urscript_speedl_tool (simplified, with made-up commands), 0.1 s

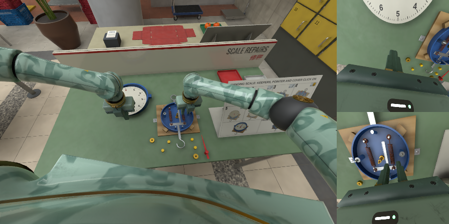R 89 548 342, -3 100 4, 98 2 18, 20. L -195 502 284, 0 100 0, 99 0 10, 0. Base. Head 9 58. Camera 633, 0 85 53, 100 0 0

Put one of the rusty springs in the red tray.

right: speedl(in_tool([0.030, -0.003, 0.000, -0.04, -0.08, 0.13]), a=5)
right: rq_move(209)
left: speedl(in_tool([0.000, 0.000, 0.000, 0.00, 0.00, 0.00]), a=5)
left: rq_move(255)
set_base([0.000, 0.000, 0.00])
set_head([0.00, 0.00])
